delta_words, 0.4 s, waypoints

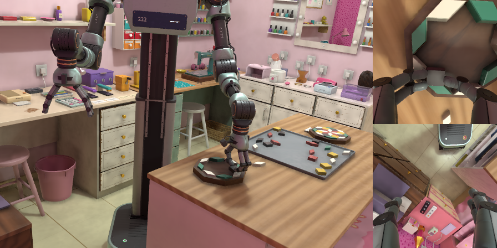R -365 387 1149, 0 100 0, 100 0 5, 126, tips 0 -75 146, 12 74 147, -12 74 147. L 234 595 1230, 0 100 0, -47 0 88, 27, tips 0 24 130, 12 -20 131, -12 -20 131. Base. Camera 629, 3 33 94, 100 -8 0

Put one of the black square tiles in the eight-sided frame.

R right 0 tipaway 0 L right 2 down 2 near 1 tipaway 0 close 15t500491496i500506497m500507497 B500500500
